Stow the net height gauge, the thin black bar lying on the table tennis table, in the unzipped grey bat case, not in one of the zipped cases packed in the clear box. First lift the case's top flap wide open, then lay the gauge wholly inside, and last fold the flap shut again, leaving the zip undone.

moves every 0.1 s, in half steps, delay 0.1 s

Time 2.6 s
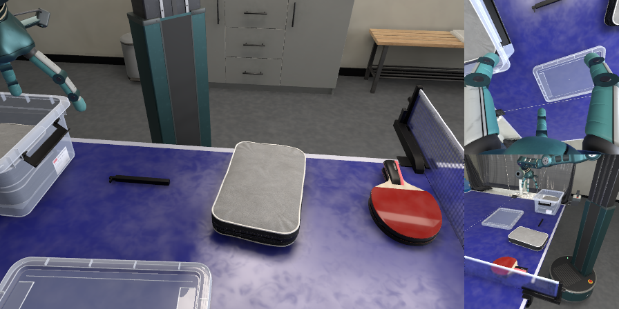C539 R415571372500600500563500422148t500416653i573542653m427542653e450506420

hold
R512510498499492498500t500503501i496498501m504498501
R529524496497480495500t500507502i491495503m509495503
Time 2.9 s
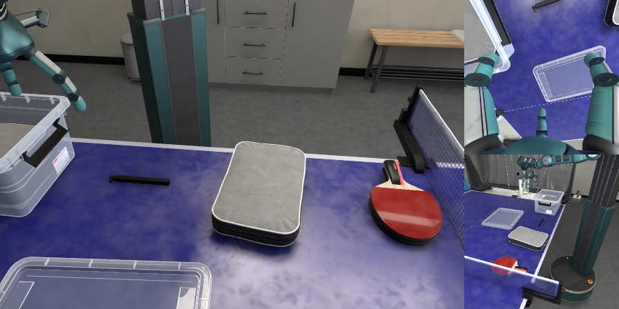C539 R415571372500600500563500423148t500416653i573542653m427542653e450506420

R544532497496470493500t500502501i497498501m503498501
R550534501494466494500t500507502i492495503m508495503
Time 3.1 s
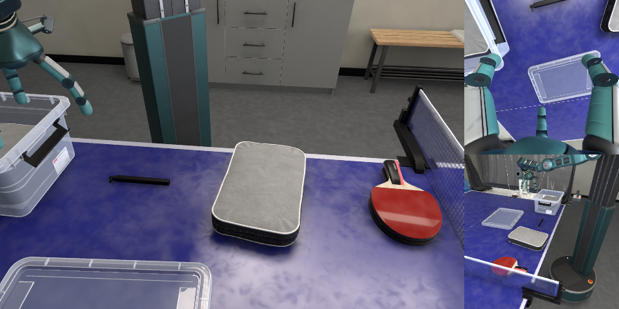C539 R419575371503600499570497429141t500420654i568539654m432539654e452513421

R552532504490466494500t500498499i502501499m498501499
R553530510488466495500t500504500i495497501m505497501
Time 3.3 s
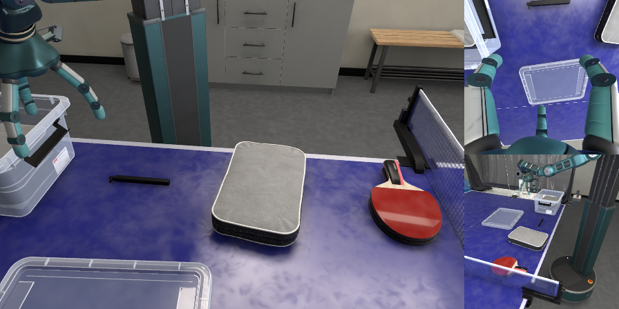C539 R425579372505600497579494439137t500422655i566538655m434538655e455523424

R554528517488466495500t500497498i504502497m496502497
R554526521488466495500t500504500i497498500m503498500
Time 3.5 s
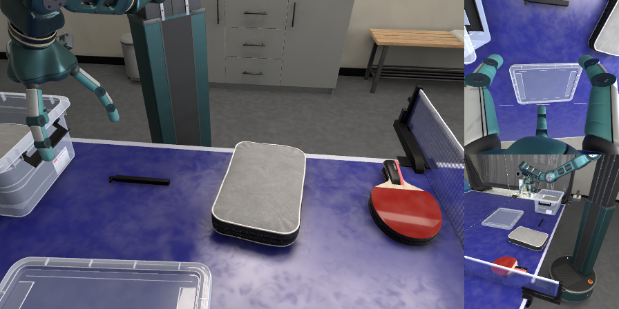C539 R431582373508599493586490450135t500422654i565538655m435538655e459533429

R555524523488466495500t500509501i491495501m509495501
R556522525488466495500t500500499i503502499m497502499
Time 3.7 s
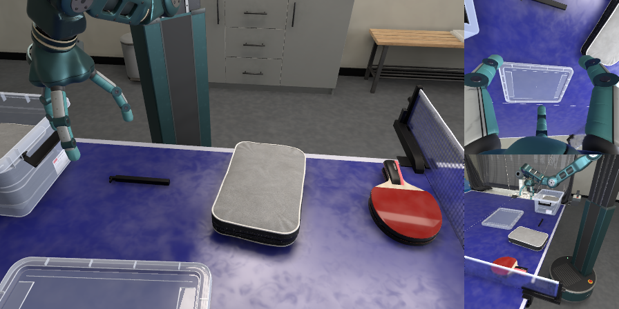C539 R437585376511599490592486462135t500423654i565538654m435538654e462541435

R555520527486466496500t500500499i502501499m498501499
R554518530486466496500t500496498i506504497m494503497
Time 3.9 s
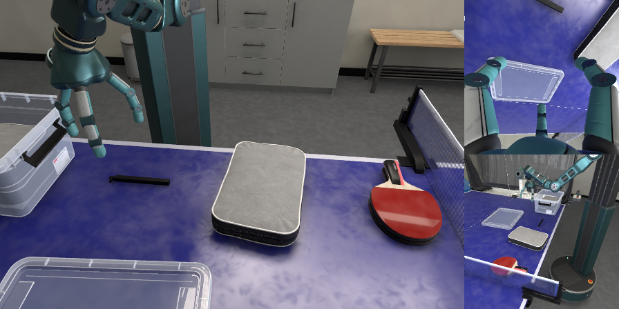C539 R443587378514598487595483475129t500426654i563536655m437536655e466548440

R556518534486466496500t500502500i499499500m501499500
R556518534486466496500t500500499i502501499m498501499
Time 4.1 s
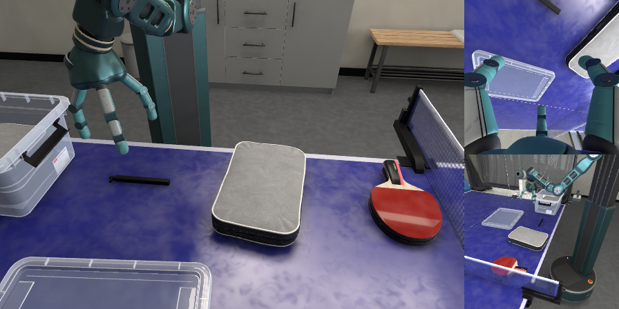C539 R450589382517597484598481489135t500424653i566538653m435538653e468554447

R557516535486466496500i500500499m500500499
R555514536486468496500t500500499i501501499m499501499
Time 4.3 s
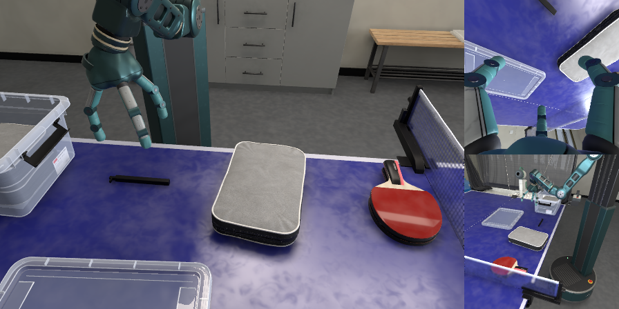C539 R456591386521596482598479503134t500425652i565538653m435538653e471559454

R556514538486468496500t500502500i499500500m501500500
R557514540486466496500t500507502i494496502m506496502
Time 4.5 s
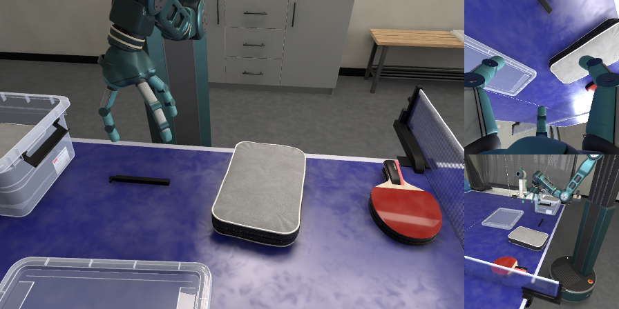C539 R462592390525595480596479516134t500425652i566538652m434538652e473562461

R558512542487466498500t500501500i498499500m502499500
R559512543487466498500t500504501i494497501m506497501
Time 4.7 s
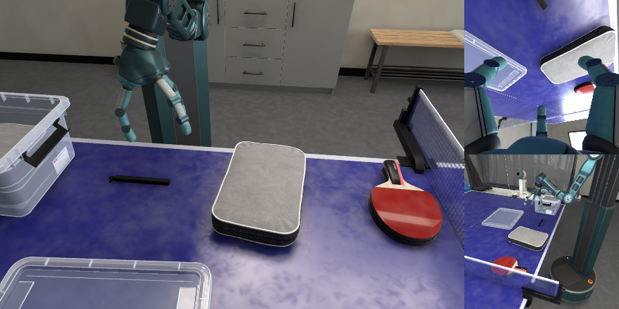C539 R469594395528593478593479530128t500429653i563537653m437536653e475566469

R557512544486466496500t500499499i501500499m499500499
R557510544486466496500t500503501i495497501m505497501
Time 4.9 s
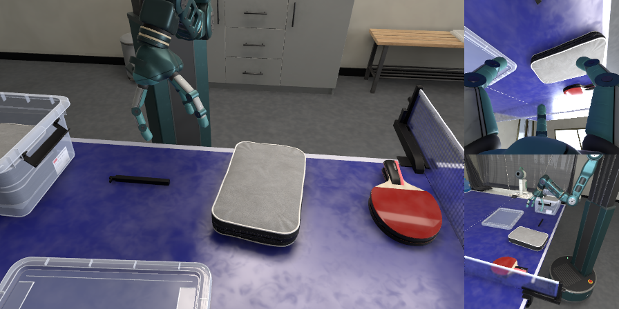C539 R475595400532592478588480543125t500429653i561535653m439535653e477568476

R557508544486468496500t500509501i488493501m512493501
R558508546486468496500t500501500i498499500m502499500
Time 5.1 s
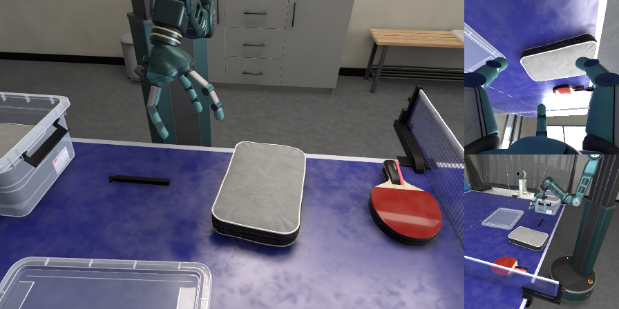C539 R481596404536590477582481555123t500430653i560535653m440535653e478570484

R558508546486466496500t500505500i494496500m506496500
R557506549486466496500t500496499i506503499m494503499
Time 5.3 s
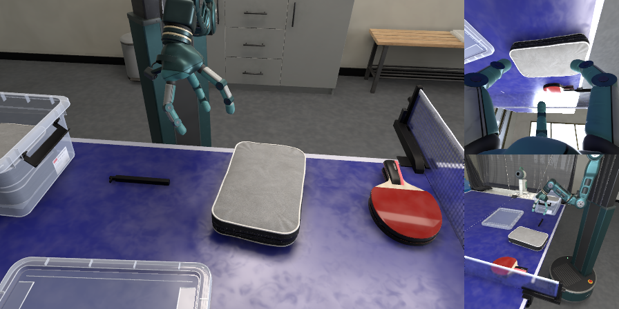C539 R488597410540589478574483565112t500434653i555532654m445532654e479571492

R553506544488470495500i504503499
R547504538489474497500m495503499
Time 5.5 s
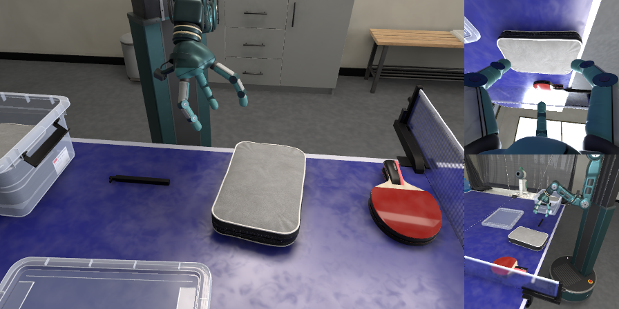C539 R494597415544587478565486575114t500433653i556532654m444532654e479571500

R532502526492482497500
R513502511
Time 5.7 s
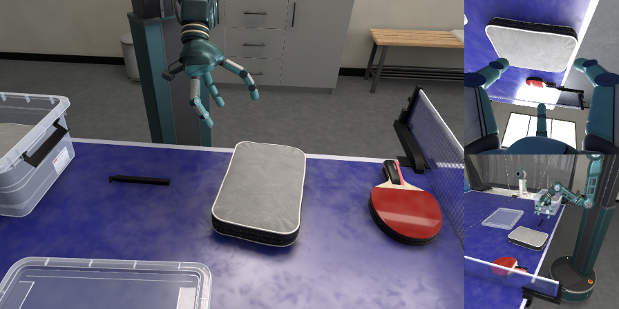C539 R499598419547586479557488581120t500431653i559534653m441534653e479570506

R500502500500498500500
hold
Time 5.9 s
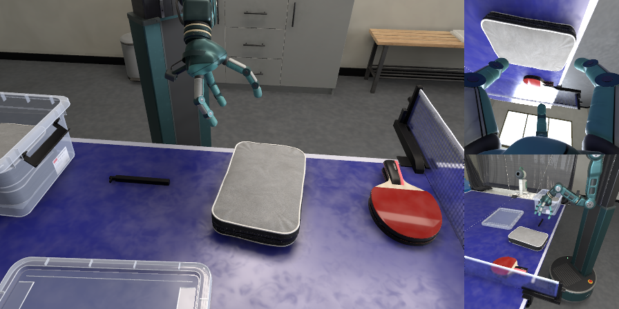C539 R500598420547586479556489582121t500431653i559534653m441534653e479570508

hold
R500504500
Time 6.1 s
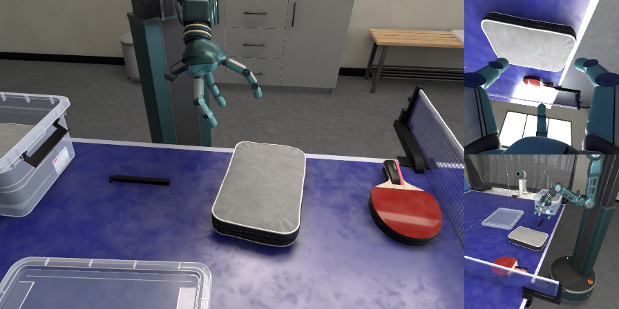C539 R500598420547586480556489582121t500431653i559534653m441534653e479570508

R501514502e500516500
R501530502e500532500
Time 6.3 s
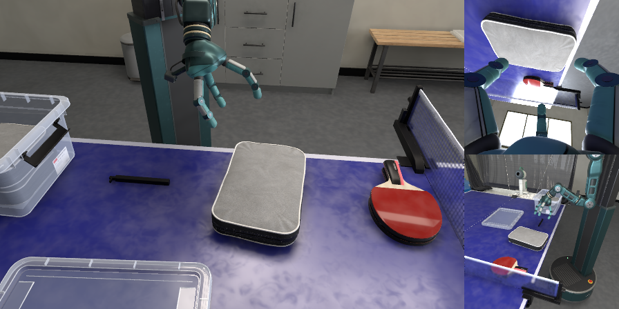C539 R500599420547586480556489582121t500431653i559534653m440534653e479570508

R500542500e500540500
R499552498e500540504
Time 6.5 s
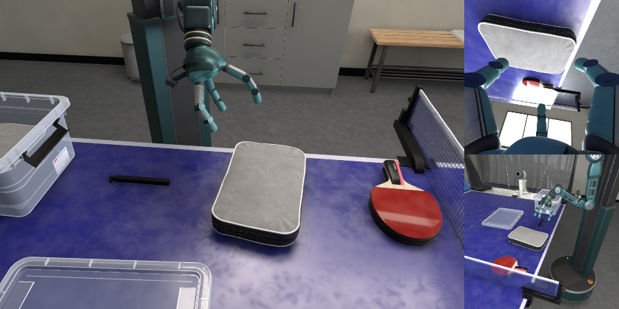C539 R500603420547586480556489582121t500431653i559534653m440534653e479573508

R500548500e499540503
R500540500e500540500
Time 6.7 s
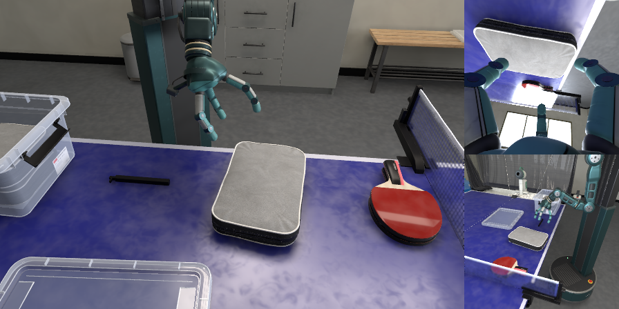C539 R500609420547586480556488582121t500431653i559534653m440534653e479578508

R500536500e500540500
R500540500e500540500
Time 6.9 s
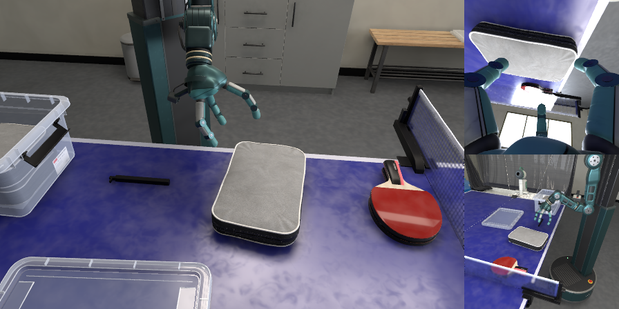C539 R500613420547586480556489582121t500431653i559534653m440534653e479582508

R500540500e500540500
R500540500e500540500
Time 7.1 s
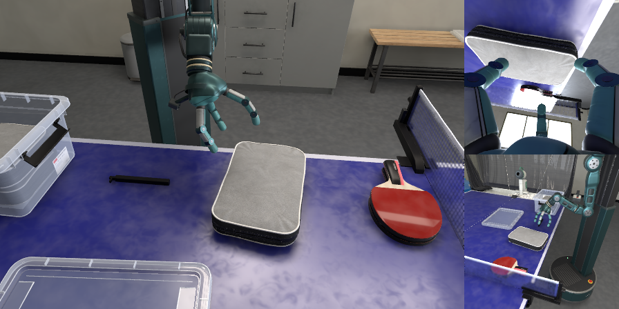C539 R500617420547586480556489582121t500431653i559534653m440534653e479587508

R500538500e500540500
R500536500e499540498
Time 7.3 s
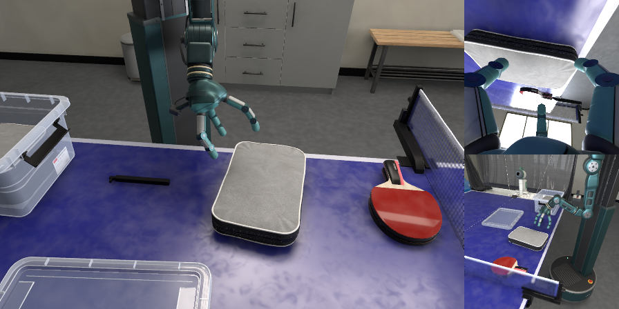C539 R500622420547586480556489582121t500431653i559534653m440534653e479591508

R500530500e500540496
R500516500e500530496
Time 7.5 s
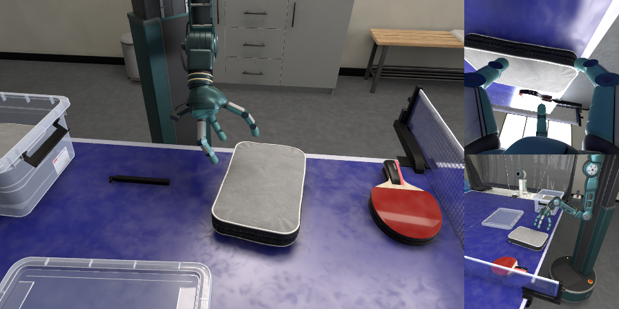C539 R500626420547586480556489582121t500431653i559534653m440534653e479595508

hold
hold
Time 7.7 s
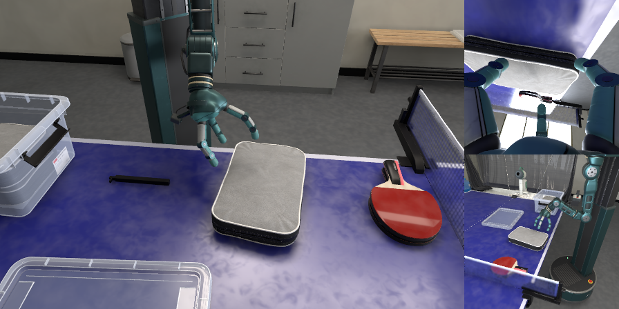C539 R500627420547586480556489582121t500431653i559534653m440534653e479599508

hold
R500502500
